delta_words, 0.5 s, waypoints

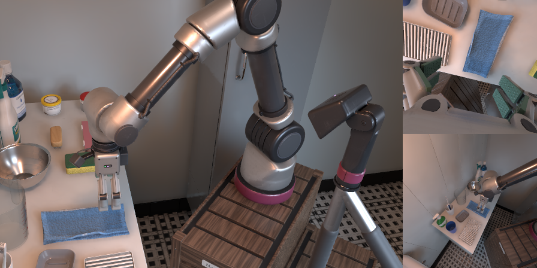R -163 814 860, -1 100 0, -24 0 97, 112. Camera 1783, 5 58 81, 100 -9 0

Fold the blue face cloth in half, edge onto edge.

R right 7 up 2 away 3 tipaway 0
